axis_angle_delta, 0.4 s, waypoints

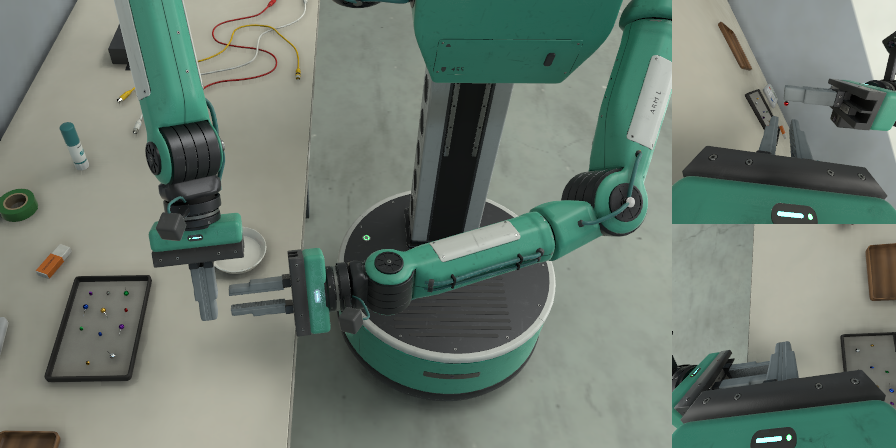R 599 -446 124, 51 9 -86, 16 -99 0, 0. L 564 -414 97, 16 -99 0, -58 -9 81, 18. Camera 1078 -270 830, -67 -1 -75, -2 100 0

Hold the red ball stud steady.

right position: -0.8 3.2 -0.3; rotation: -0.92 0.39 0.00 0.2
left position: 0.0 0.1 0.0; rotation: -0.82 -0.25 0.51 0.1
